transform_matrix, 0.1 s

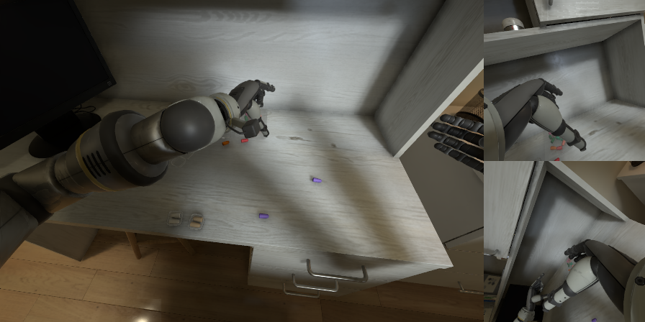R 524 -264 1050, 31 94 11, 88 -25 -40, 81, tips 13 -10 103, 18 89 104, 3 90 105, -11 90 102, -24 88 86. L 648 -9 971, 40 -57 -72, -85 6 -52, 61, tips 13 11 103, 13 -89 104, 5 -37 63, -8 -33 56, -18 -32 50. Camera 293 8 1230, 63 7 -77, 11 -99 0
right matrix: 0.349 0.883 0.314 0.524 -0.218 -0.249 0.943 -0.264 0.911 -0.398 0.106 1.050; gripper: 0.081; thumb: 0.013 -0.010 0.103; index: 0.018 0.089 0.104; middle: 0.003 0.090 0.105; ring: -0.011 0.090 0.102; little: -0.024 0.088 0.086
left matrix: -0.336 -0.854 0.397 0.648 -0.821 0.058 -0.569 -0.009 0.462 -0.517 -0.720 0.971; gripper: 0.061; thumb: 0.013 0.011 0.103; index: 0.013 -0.089 0.104; middle: 0.005 -0.037 0.063; ring: -0.008 -0.033 0.056; little: -0.018 -0.032 0.050

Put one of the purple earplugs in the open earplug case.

right matrix: 0.349 0.883 0.314 0.524 -0.218 -0.249 0.944 -0.264 0.912 -0.397 0.105 1.050
left matrix: -0.246 -0.935 0.256 0.625 -0.828 0.064 -0.558 -0.039 0.505 -0.349 -0.789 0.946; thumb: 0.013 0.010 0.103; middle: 0.005 -0.036 0.063; ring: -0.009 -0.033 0.056
